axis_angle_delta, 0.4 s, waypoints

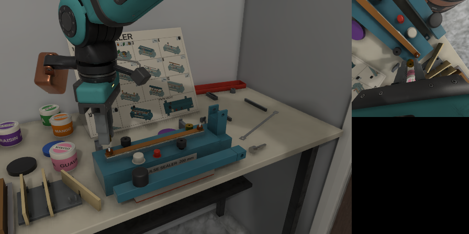R 536 318 96, 0 0 -100, -95 32 0, 18. Camera 33 313 379, 86 -24 -45, -27 -96 0

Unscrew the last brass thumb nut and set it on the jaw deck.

position: 0.7 0.1 -0.5; rotation: 0.00 0.00 -1.00 47.7; gripper: 0.0
